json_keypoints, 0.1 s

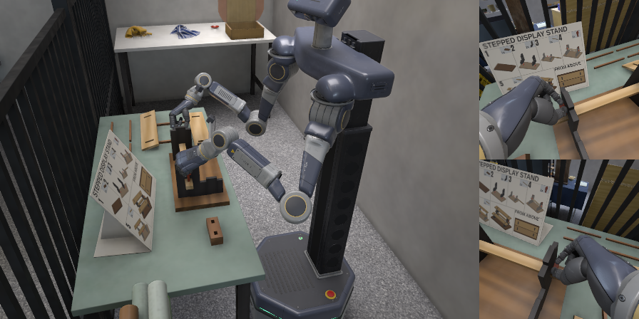R 493 -255 143, 3 47 -88, 100 -3 1, 1, tips 17 35 124, 16 59 125, 6 44 74, -10 40 66, -22 39 60. L 503 35 158, 1 -48 -88, -100 3 -2, 0, tips 18 -37 124, 16 -58 125, 7 -44 71, -10 -40 63, -21 -39 57. Base. Camera 592 1148 916, -20 -81 -55, -97 24 0
{"right": {"points": [490.2, -312.1, 248.8, 482.6, -255.0, 143.0, 504.0, -255.6, 143.3], "thumb": [16.5, 35.1, 124.3], "index": [15.7, 59.0, 125.1], "middle": [6.4, 44.0, 74.3], "ring": [-10.1, 40.5, 66.1], "little": [-21.8, 39.5, 59.6]}, "left": {"points": [502.0, 92.5, 263.5, 492.7, 35.1, 158.1, 512.7, 34.5, 158.5], "thumb": [18.1, -37.3, 123.6], "index": [16.3, -57.9, 124.7], "middle": [6.5, -44.1, 71.0], "ring": [-9.8, -40.3, 62.7], "little": [-20.6, -39.0, 56.5]}, "base": [0.0, 0.0, 0.000]}

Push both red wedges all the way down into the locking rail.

{"right": {"points": [491.6, -312.2, 242.7, 482.8, -255.4, 136.8, 504.5, -256.0, 136.9], "thumb": [10.9, 34.2, 124.3], "index": [15.0, 58.1, 124.7], "middle": [6.4, 43.9, 74.3], "little": [-21.5, 39.5, 59.7]}, "left": {"points": [502.8, 89.7, 251.4, 491.1, 33.9, 145.3, 511.1, 33.3, 145.4], "thumb": [16.1, -48.3, 119.6], "index": [17.3, -46.9, 120.7], "middle": [6.5, -44.1, 68.0], "ring": [-9.8, -40.3, 59.7], "little": [-20.1, -39.0, 55.1]}, "base": [0.0, -0.1, 0.000]}
